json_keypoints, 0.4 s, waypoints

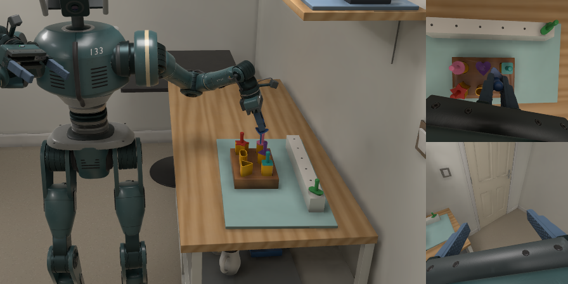R 446 -26 1347, 61 72 -32, 79 -57 23, 110. L 79 603 1020, 9 34 -94, 96 -27 -1, 14. Base. Camera 1718 244 1797, -89 10 -45, 10 99 2
{"right": {"points": [372.9, -112.9, 1385.3, 394.9, 10.7, 1331.8, 497.7, -62.8, 1362.0]}, "left": {"points": [68.5, 562.1, 1132.5, 95.3, 598.7, 1020.2, 62.8, 607.8, 1020.5]}, "base": [0.0, 0.0, 0.000]}

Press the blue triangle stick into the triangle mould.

{"right": {"points": [373.2, -112.9, 1384.3, 395.1, 10.7, 1330.8, 498.0, -62.8, 1361.0]}, "left": {"points": [98.4, 509.3, 1090.7, 126.3, 542.3, 978.2, 108.6, 551.6, 978.4]}, "base": [0.0, -0.1, 0.000]}
